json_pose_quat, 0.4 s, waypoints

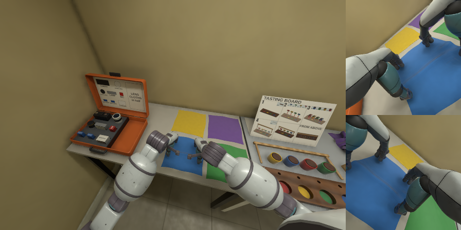R 474 -195 836, 0 0 -100, 99 -13 0, 91, tips 21 2 153, 30 113 155, 5 113 154. L 529 -34 837, 0 1 -100, -89 46 1, 89, tips 21 -3 153, 30 -112 155, 5 -113 154. Base. Head -5 45. Camera 143 -7 1524, 70 -6 -71, -9 -100 0
{"right": {"position": [0.474, -0.195, 0.836], "rotation": [0.000, 0.751, 0.660, -0.003], "gripper": 0.091, "thumb": [0.021, 0.002, 0.153], "index": [0.030, 0.113, 0.155], "middle": [0.005, 0.113, 0.154]}, "left": {"position": [0.529, -0.034, 0.837], "rotation": [0.002, -0.518, 0.855, 0.007], "gripper": 0.089, "thumb": [0.021, -0.003, 0.153], "index": [0.030, -0.112, 0.155], "middle": [0.005, -0.113, 0.154]}, "base": [0.000, 0.000, 0.000], "head": [-0.089, 0.786]}

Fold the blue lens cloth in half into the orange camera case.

{"right": {"position": [0.475, -0.195, 0.821], "thumb": [0.021, 0.002, 0.154], "middle": [0.005, 0.114, 0.154]}, "left": {"position": [0.530, -0.035, 0.821], "rotation": [0.002, -0.518, 0.855, 0.006], "index": [0.030, -0.113, 0.155]}}
